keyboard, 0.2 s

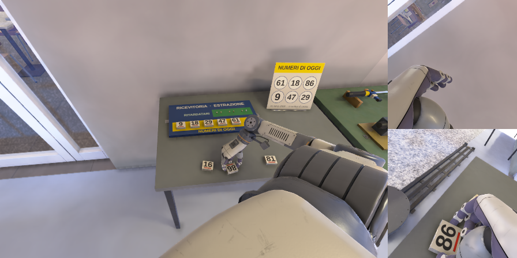R 169 692 390, 7 97 -25, -96 0 -27, 30, tips 15 15 124, 15 76 125, 6 44 73, -10 40 65, -21 39 59. L -341 118 259, 62 -11 78, 79 4 -62, 96, tips 15 12 123, 21 -106 124, 4 -106 125, -13 -107 122, -28 -104 102. Base. Head -40 48. Camera 712, 0 74 67, 100 0 0

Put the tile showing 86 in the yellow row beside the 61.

R> r16 w1 x15 thumb -1 -4 0 index -1 5 1 middle 0 0 1 ring 0 1 2 little 1 0 2
